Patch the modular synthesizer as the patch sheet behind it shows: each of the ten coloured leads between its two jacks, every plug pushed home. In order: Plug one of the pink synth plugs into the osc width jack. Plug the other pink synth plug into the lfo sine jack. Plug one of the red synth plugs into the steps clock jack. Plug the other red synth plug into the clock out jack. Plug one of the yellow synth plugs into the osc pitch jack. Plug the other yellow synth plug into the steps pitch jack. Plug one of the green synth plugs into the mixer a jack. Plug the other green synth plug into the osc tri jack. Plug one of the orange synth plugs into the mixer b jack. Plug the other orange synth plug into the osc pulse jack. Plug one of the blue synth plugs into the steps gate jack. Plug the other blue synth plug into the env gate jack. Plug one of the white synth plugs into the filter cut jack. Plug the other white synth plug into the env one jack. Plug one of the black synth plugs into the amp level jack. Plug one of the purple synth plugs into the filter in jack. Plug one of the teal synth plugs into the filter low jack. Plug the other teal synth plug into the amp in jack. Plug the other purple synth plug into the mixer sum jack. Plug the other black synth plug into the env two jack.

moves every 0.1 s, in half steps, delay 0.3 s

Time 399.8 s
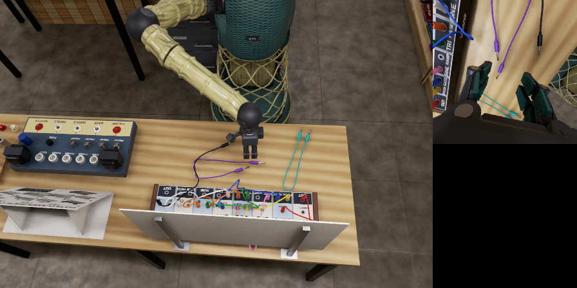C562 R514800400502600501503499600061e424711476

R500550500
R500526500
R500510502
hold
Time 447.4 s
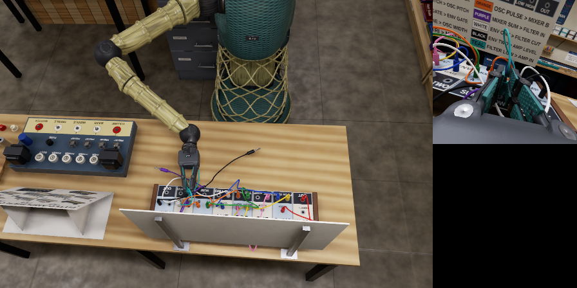C562 R452810365501501400400500499012e368767499

R500526498
hold
hold
R500514498506500500510
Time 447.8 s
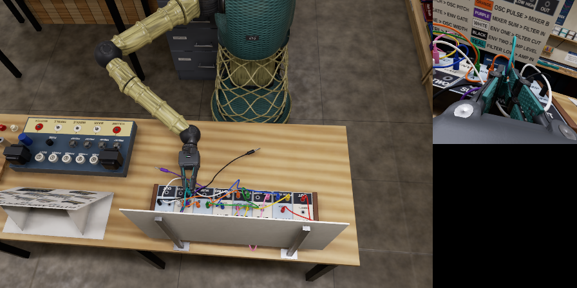C562 R452811366501500400400500499012e369768499

R500506498506500500508
R500496504
R503492516
R503490540
R501488562
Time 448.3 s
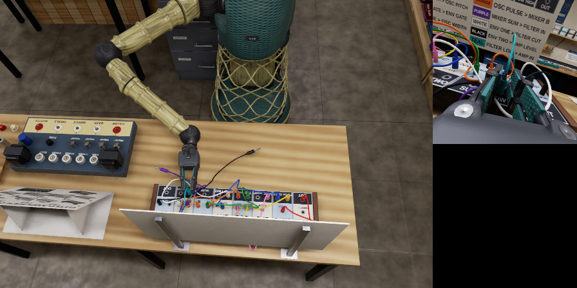C562 R452812365501502400400501499020e368768499

R500484576
R500476576500500502513
R502464558
R502456534500500500532
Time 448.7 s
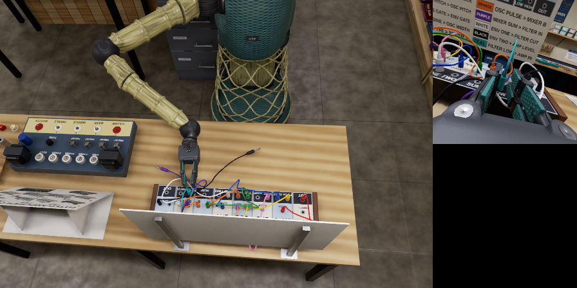C562 R452810373501503400400500499020e365767503

R501464514
R502478504
R500490500
hold
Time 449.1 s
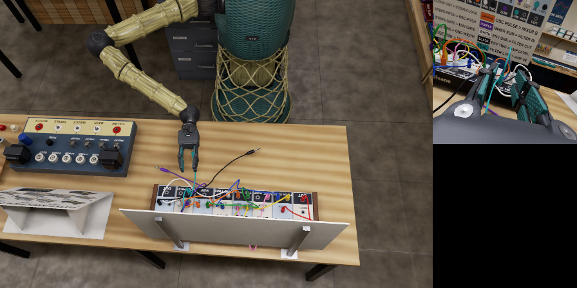C562 R452803386501503400400500499045e360763511

hold
hold
R502502500500500500469
R502506498
